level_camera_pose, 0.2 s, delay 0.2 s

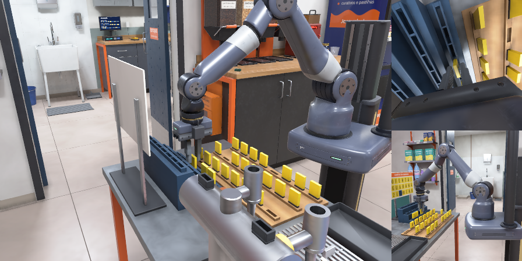R -13 412 853, 0 100 0, 88 0 48, 20. Base. Camera 1281, 0 35 94, 100 1 0
R497603463500600500588500548020 B500500500

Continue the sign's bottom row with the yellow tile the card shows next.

R497599463500600500588500548020
